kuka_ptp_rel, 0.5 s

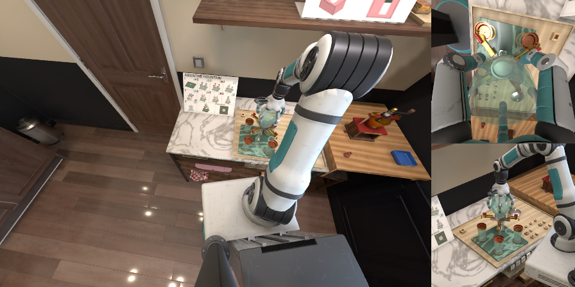R joints 23 23 108 1 49 36, 526 -196 1148, 0 1 -100, 50 -87 -1, 107, tips 0 -61 147, 58 -19 147, 36 50 147, -37 50 147, -59 -20 147. Torso joints 862. Base. Camera 9 177 1792, 50 -6 -86, -13 -99 0

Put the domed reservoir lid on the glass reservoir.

GRIP(124.1)
SET_thumb({thumb_x 0.0, thumb_y -9.3, thumb_z 0.2})
SET_index({index_x 9.1, index_y -2.8, index_z 0.3})
SET_middle({middle_x 6.4, middle_y 7.9, middle_z -0.1})
SET_ring({ring_x -5.4, ring_y 7.3, ring_z 0.2})
SET_little({little_x -8.4, little_y -2.5, little_z 0.2})
